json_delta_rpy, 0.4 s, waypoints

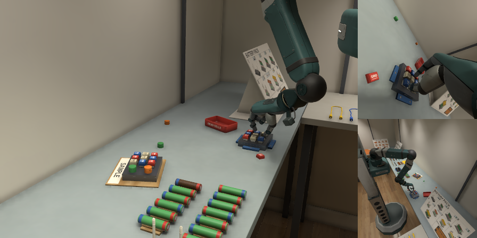R 336 -191 58, 11 -38 -92, 94 -25 22, 12, tips 15 28 125, 15 67 126, 7 44 74. Base. Camera 163 833 426, 39 -87 -31, -91 -41 1

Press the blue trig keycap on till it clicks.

{"arm": {"position": {"x": 11.5, "y": -5.0, "z": -1.0}, "rotation": {"roll": 9.9, "pitch": 0.0, "yaw": -7.8}, "thumb": {"thumb_x": 0.1, "thumb_y": -0.3, "thumb_z": 0.0}, "index": {"index_x": -0.1, "index_y": 0.1, "index_z": 0.0}, "middle": {"middle_x": -0.1, "middle_y": 0.0, "middle_z": -0.4}}}
